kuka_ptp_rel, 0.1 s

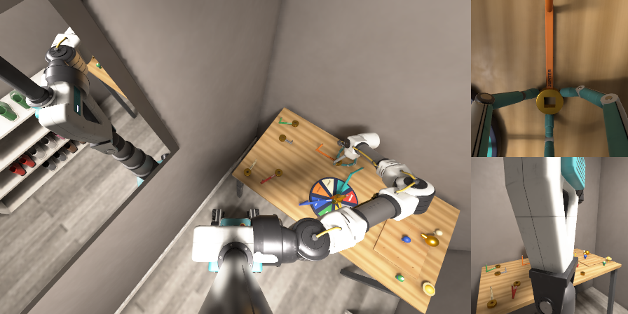R joints 84 73 -122 81 94 -53 73, 456 -628 773, 0 0 -100, 42 -91 0, 42, tips 0 -27 199, 24 13 200, -25 14 200. Torso joints 424. Base. Camera 39 -12 1923, 36 1 -93, 1 -100 -1

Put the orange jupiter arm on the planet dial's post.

PTP_REL {A1 0.02, A2 0.03, A3 0.00, A4 0.06, A5 -0.05, A6 -0.01, A7 0.05}
GRIP(24.2)
SET_thumb({thumb_x 0.0, thumb_y 10.9, thumb_z -4.4})
SET_index({index_x -13.4, index_y -6.8, index_z -6.8})
SET_middle({middle_x 13.5, middle_y -6.8, middle_z -6.8})
